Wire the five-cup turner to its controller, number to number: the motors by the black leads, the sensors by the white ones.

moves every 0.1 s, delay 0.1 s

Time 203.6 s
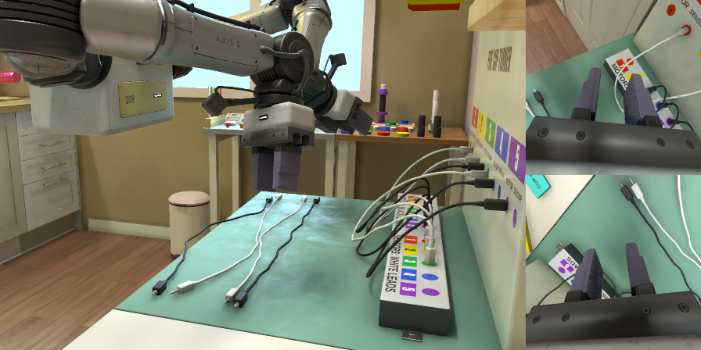C513 R501541416493593463430521568030e442485382 L549533509570549551562492422030e525465553

R479511495487492514500 L484534534503479502500e504517496
R486518494487492514500e516499507 L482534532503479502500e507523500
R491521493487492513500e520498509 L481534531503480501500e504519496
R495520492487492513500e522501510 L480534529503480501500e503519496
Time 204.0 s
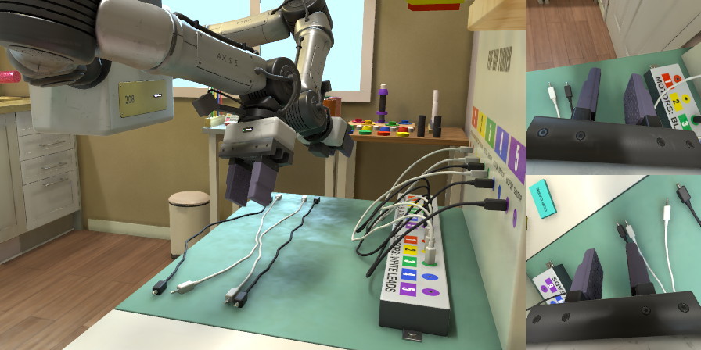C513 R494547414481581445419518555030e448484385 L542547523551548571582497443030e526473552

R496519492487492513500 L479533526503480501500e505524500
R498518493488491513500 L479533523502482502500e506529502
R499517495488491513500 L481531518502485501500
R500516495487492513500 L488525510501490501500
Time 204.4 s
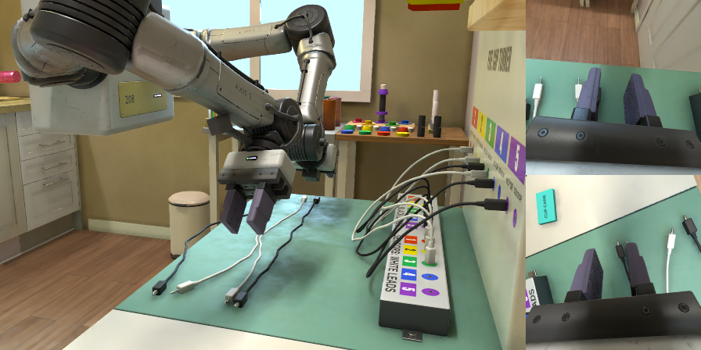C513 R493555411475566429410511542030e457487389 L534561532530546584594500466030e528483552

R501515495487492512500 L495516503
R502515496488492511500 L500508500
R503516496490493510500
R502515497494496506500e515506511 L500500500500500500500
